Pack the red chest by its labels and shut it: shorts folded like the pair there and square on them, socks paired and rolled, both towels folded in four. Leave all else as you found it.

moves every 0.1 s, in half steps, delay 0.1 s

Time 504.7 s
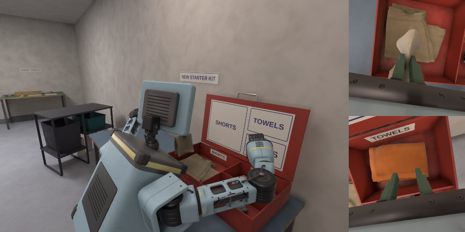C515 R620635470528594519557500418036e576598390 L515610537533591523554502416011e430579559

hold
hold
hold
hold
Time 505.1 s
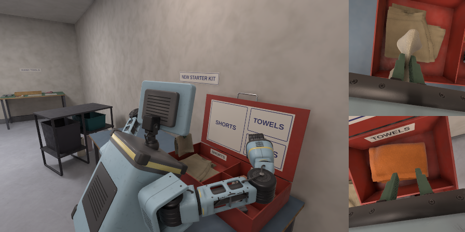C515 R620635470528594519557500418036e576598390 L515610537533591523554502416011e430579559

hold
hold
hold
hold
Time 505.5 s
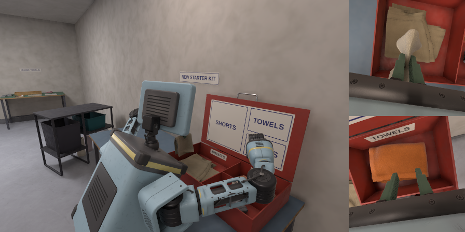C515 R620635470528594519557500418036e576598390 L515610537533591523554502416011e430579559

hold
hold
hold
hold
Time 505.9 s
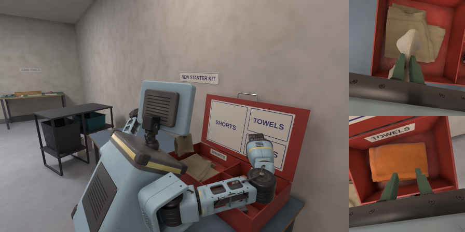C515 R620635470528594519557500418036e576598390 L515610537533591523554502416011e430579559

hold
hold
hold
hold
hold
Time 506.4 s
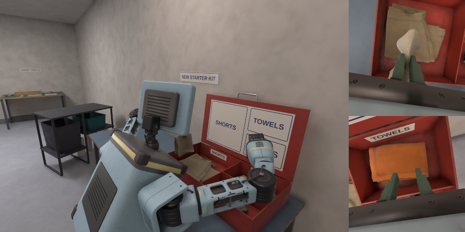C515 R620635470528594519557500418036e576598390 L515610537533591523554502416011e430579559

hold
hold
hold
hold
hold
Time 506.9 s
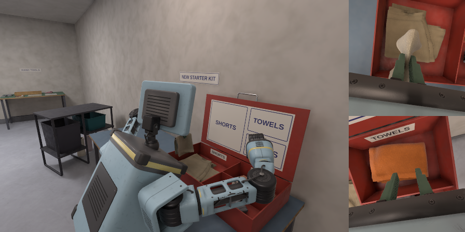C515 R620635470528594519557500418036e576598390 L515610537533591523554502416011e430579559

hold
B500499497
B500496486
B501492470
B502487454
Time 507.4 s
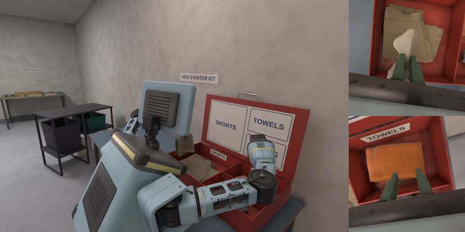C515 R621635465529594518555499416036e576598387 L519610535534591522552501414011e432579558

B503483443
R503502497 B503481437
B502481436
B502482440
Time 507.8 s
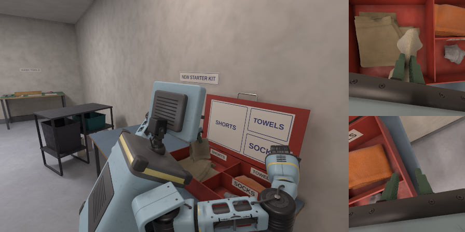C515 R632635427532594513539500408036e574598361 L543610514537591516536502407009e460579553

B502486450
B501490465
B500495482
hold
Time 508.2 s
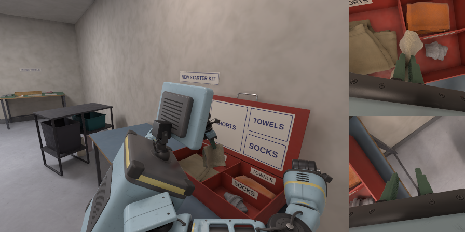C515 R635635396533594509526500404036e567598336 L559610495539591511523502403009e485579544

hold
hold
hold
hold
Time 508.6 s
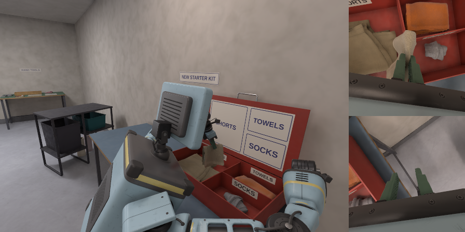C515 R634635397533594509526500404036e567598335 L559610495539591511523502403009e486579543

hold
hold
hold
hold
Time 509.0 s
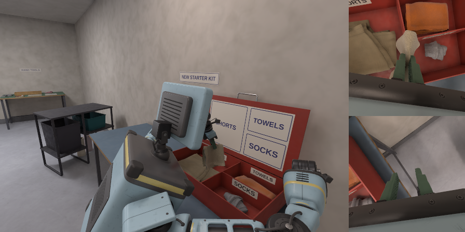C515 R635635396533594509526500404036e567598335 L559610495539591511523502403009e486579543

hold
hold
hold
hold
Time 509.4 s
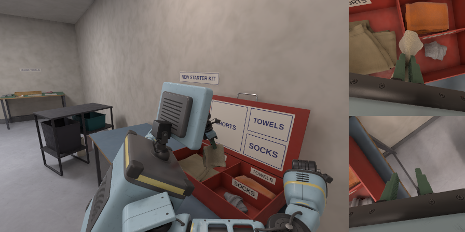C515 R635635396533594509526500404036e567598335 L559610495539591511523502403009e486579543

hold
hold
hold
hold
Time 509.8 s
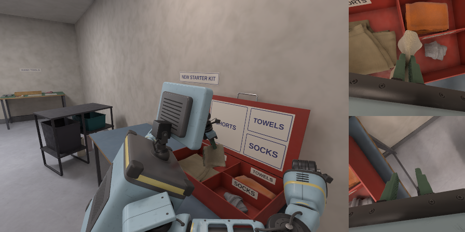C515 R635635396533594509526500404036e567598335 L559610495539591511523502403009e486579543

hold
hold
hold
hold
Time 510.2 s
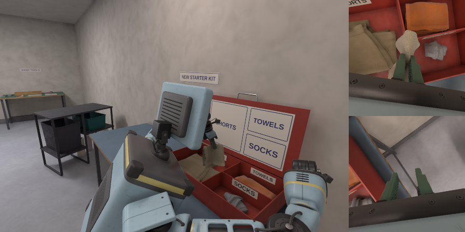C515 R635635396533594509526500404036e567598335 L559610495539591511523502403009e486579543

hold
hold
hold
hold
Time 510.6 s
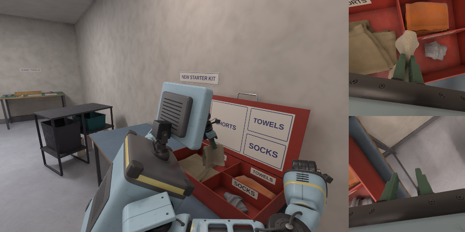C515 R635635396533594509526500404036e567598335 L559610495539591511523502403009e486579543

hold
hold
hold
hold
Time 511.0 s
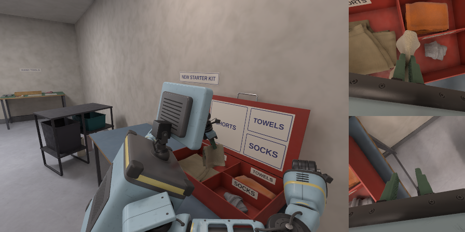C515 R635635396533594509526500404036e567598335 L559610495539591511523502403009e486579543

hold
hold
hold
hold
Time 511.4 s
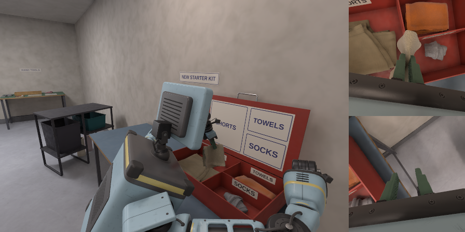C515 R635635396533594509526500404036e567598335 L559610495539591511523502403009e486579543

hold
hold
hold
hold
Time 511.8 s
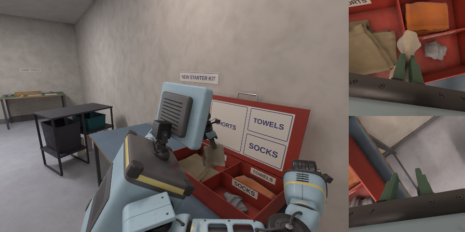C515 R635635396533594509526500404036e567598335 L559610495539591511523502403009e486579543

hold
hold
hold
hold
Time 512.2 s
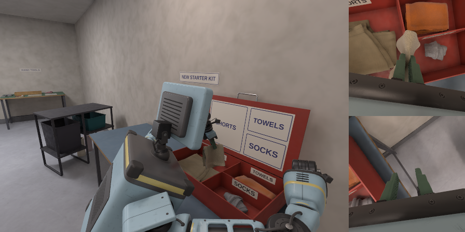C515 R635635396533594509526500404036e567598335 L559610495539591511523502403009e486579543

hold
hold
hold
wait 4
L518502495500498500500
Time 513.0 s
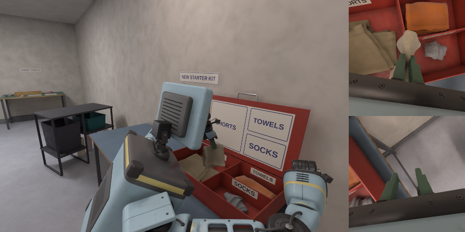C515 R635635396533594509526500404036e567598335 L559610495539591511523502403009e486579543

L536504490500496500500
L543504488500494500500
L542504490500494500500
L542504490500496500500
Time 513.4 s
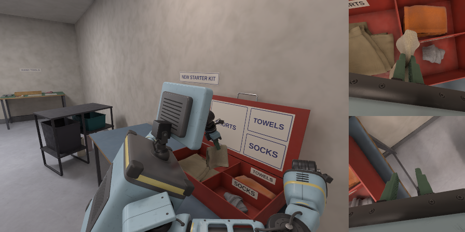C515 R635635396533594509526500404036e567598335 L565611493539591512525502403009e491579540

L542504490500496500500
L542504490500494500500
L542504490500494500500e530492473
L542504490500494500500e529492472
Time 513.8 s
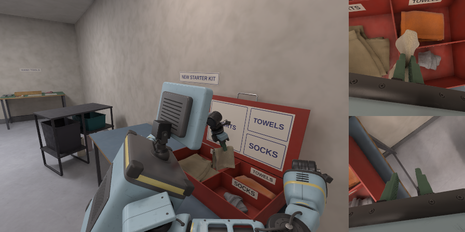C515 R635635396533594509526500404036e567598335 L574612491538592513529502404009e498578535

L541502488500494500500e529496472
L542504490500494500500e530502473
L542504490500494500500e529500472
L542504490500494500500e527498471
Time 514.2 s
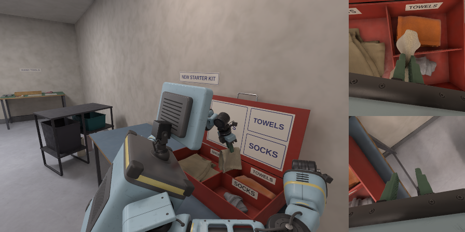C515 R635635396533594509526500404036e567598335 L584613489537592515533502406009e505578529

L542502490500494500500
L542502490500494500500
L541506488500494500500
L541508488497496497500
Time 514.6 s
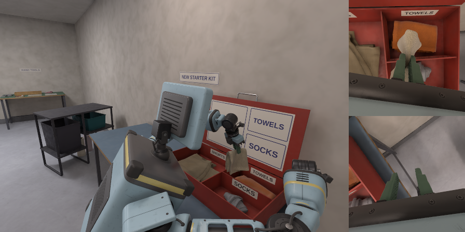C515 R635635396533594509526500404036e567598335 L593613487536592516537502407009e512578522

L539508487494496497500
L538508486494496497500
L539508484494496497500
L539508484494496497500
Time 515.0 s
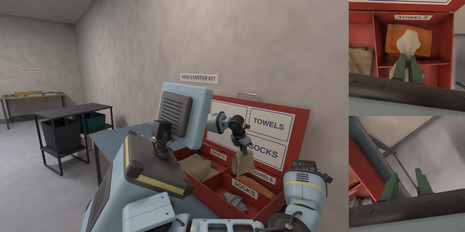C515 R635635396533594509526500404036e567598335 L602615484536592515540499408009e517580516

L538508486493496496500
L538508486494496495500
L538508486496496496500
L539510484494496497500
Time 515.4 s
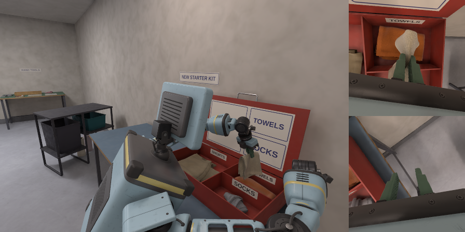C515 R635635396533594509526500404036e567598335 L610617481538592511542494410009e522582509

L540510486494496497500
L539508487494496497500
L536510487493498496500
L526518486493498496500e509506478
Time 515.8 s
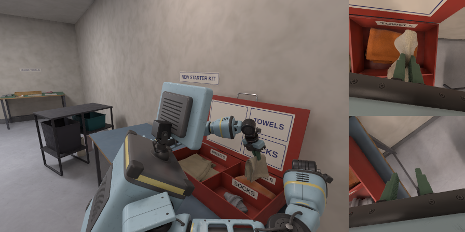C515 R635635396533594509526500404036e567598335 L618619478539592509544490411009e527585501

L518526487494498497500e505510488
L515528487494500497500
L514532488494500497500
L514530488494500497500
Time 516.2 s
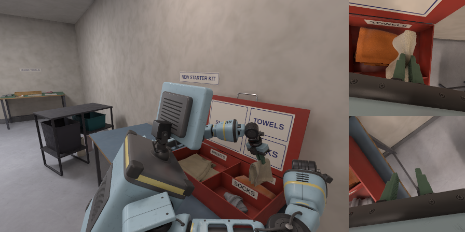C515 R635635396533594509526500404036e567598335 L624625474541591504545484412009e530588497

L512530487493500496500
L512530487493500496500
L514530488494500497500
L515530487494500497500
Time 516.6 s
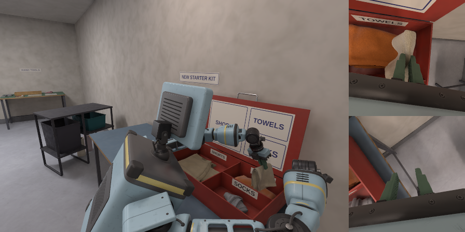C515 R635635396533594509526500404036e567598335 L626631472543590501544480412009e531593497

L512528487494500497500
L507518493
hold
hold
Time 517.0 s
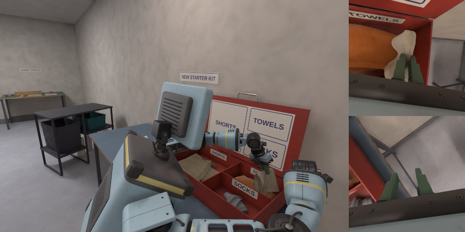C515 R635635396533594509526500404036e567598335 L629637470544590498544476413009e532597495

hold
hold
hold
hold
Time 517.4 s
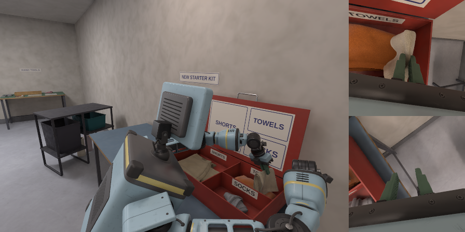C515 R635635396533594509526500404036e567598335 L629637470544590498544476413009e532597495

hold
hold
hold
hold
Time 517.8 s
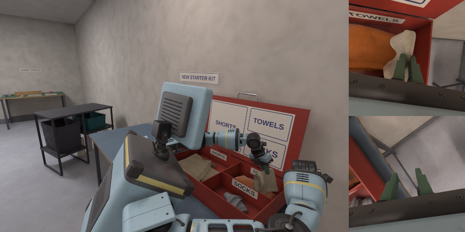C515 R635635396533594509526500404036e567598335 L629637470544590498543476413009e532597495

hold
hold
hold
hold
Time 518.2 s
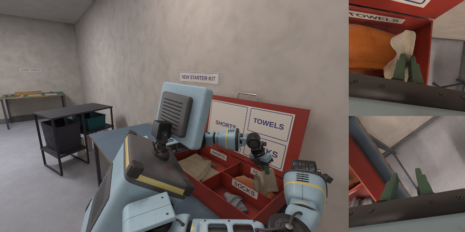C515 R635635396533594509526500404036e567598335 L629637470544590498544476413009e532597495

hold
hold
hold
hold
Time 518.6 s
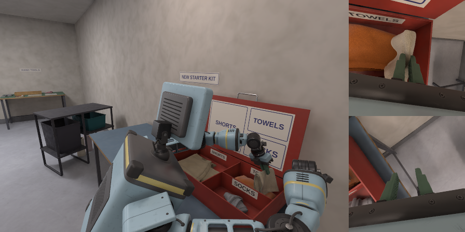C515 R635635396533594509526500404036e567598335 L629637470544590498544476413009e532597495

hold
hold
hold
hold
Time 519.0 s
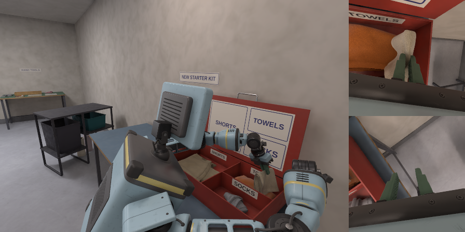C515 R635635396533594509526500404036e567598335 L629637470544590498544476413009e532597495

hold
hold
L506508497496500499500
L511518494493502496500
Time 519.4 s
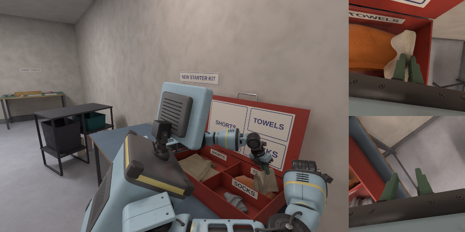C515 R635635396533594509526500404036e567598335 L629637470544590498544476413009e532597495

L514524491491504495500
L514522494493502493500
L512522492493502493500
L511520494491504495500
